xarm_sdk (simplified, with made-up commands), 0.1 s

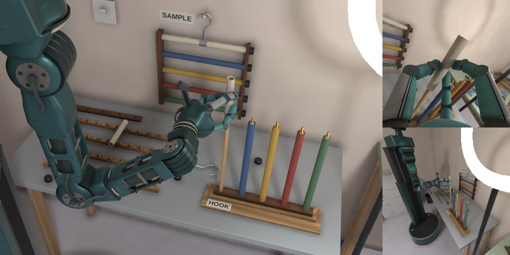R 500 75 1100, 90 43 1, 43 -90 0, 24, tips 0 -21 155, 17 10 153, -17 10 153. Base. Camera 139 -746 1759, 23 73 -64, 96 -29 2
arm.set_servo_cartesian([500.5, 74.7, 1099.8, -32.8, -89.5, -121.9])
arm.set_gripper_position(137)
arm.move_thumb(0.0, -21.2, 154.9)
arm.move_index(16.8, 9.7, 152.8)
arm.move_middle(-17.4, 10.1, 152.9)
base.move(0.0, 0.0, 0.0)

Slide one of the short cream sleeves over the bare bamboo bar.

arm.set_servo_cartesian([500.5, 74.7, 1093.7, -32.6, -89.6, -122.2])
arm.set_gripper_position(51)
arm.move_thumb(0.0, -7.5, 149.3)
arm.move_index(10.2, 5.7, 149.8)
arm.move_middle(-10.6, 6.2, 150.0)
base.move(0.1, 0.0, 0.0)
